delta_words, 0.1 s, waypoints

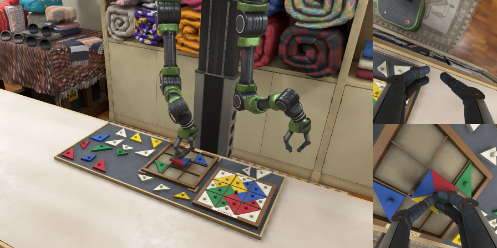R 4 841 1260, -22 97 -8, -95 -23 -22, 2, tips 0 -9 145, 12 14 147, -12 5 145. L 500 772 1225, 0 100 0, 98 0 -19, 20, tips 0 19 146, 12 -18 146, -12 -18 146. Base. Camera 1809, 1 48 88, 100 -3 0

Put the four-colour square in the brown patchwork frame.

R right 3 down 10 tipright 1 close 2t500504498i500493498m500501500 L left 1 away 1 close 1t500500500i500499500m500499500 B500500500
